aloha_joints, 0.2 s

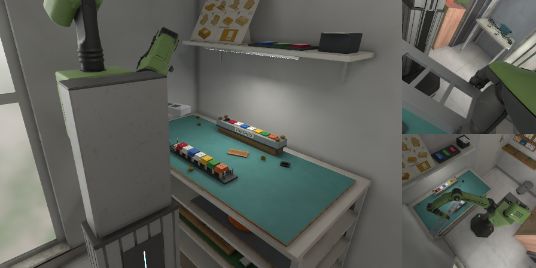R joints -52 138 63 87 44, 475 -404 1100, -3 1 -100, -30 95 1, 78, tips 15 2 125, 24 95 126, 6 95 125, -10 43 56. Torso joints 737. Base. Camera -708 234 1483, 70 -59 -40, -64 -77 1
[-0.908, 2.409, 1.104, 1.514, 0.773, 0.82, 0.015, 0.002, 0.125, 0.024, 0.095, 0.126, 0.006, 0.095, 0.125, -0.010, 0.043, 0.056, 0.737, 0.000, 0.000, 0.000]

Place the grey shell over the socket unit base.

[-0.906, 2.407, 1.106, 1.515, 0.775, 0.66, 0.017, 0.039, 0.121, 0.023, 0.075, 0.126, 0.005, 0.074, 0.123, -0.010, 0.043, 0.056, 0.737, 0.000, 0.000, 0.000]
